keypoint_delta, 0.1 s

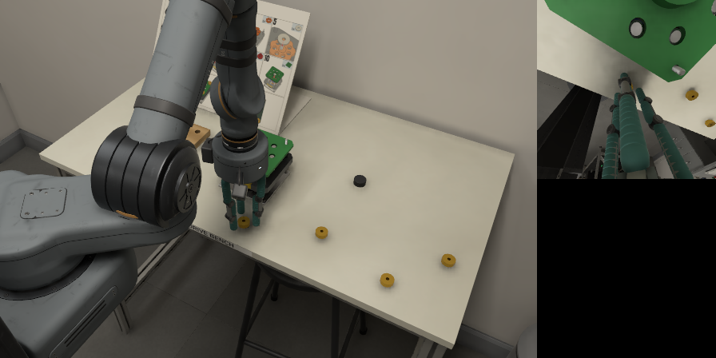R -50 755 684, 0 100 0, 72 0 69, 38. Base. Camera 781, 0 69 73, 100 0 0

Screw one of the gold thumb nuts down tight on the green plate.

R500509500500500500500500500
